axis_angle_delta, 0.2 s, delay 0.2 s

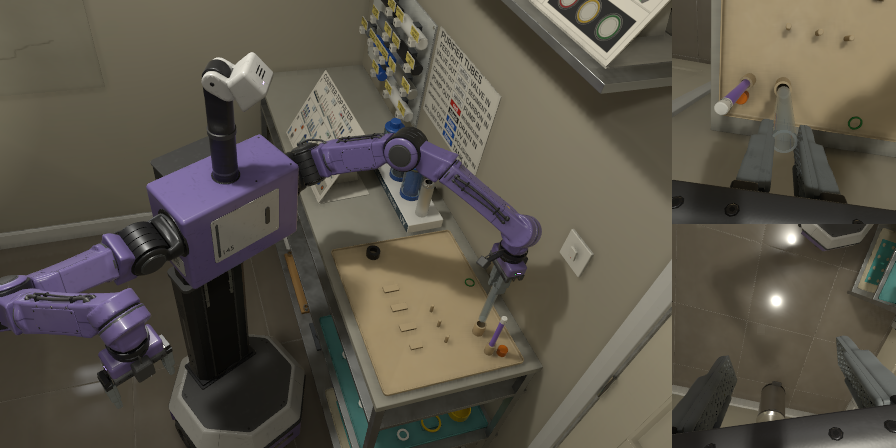R 380 -409 400, 0 0 -100, 0 100 0, 94. L 606 454 221, 0 0 -100, -89 45 0, 22. Base. Camera 953 -535 1366, -49 50 -72, 66 74 7

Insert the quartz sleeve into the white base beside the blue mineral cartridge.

right position: 0.0 0.0 0.0
left position: -4.4 -0.1 10.4; rotation: -0.01 0.01 -1.00 14.2; gripper: 1.2
base: 0.0 0.0 0.0
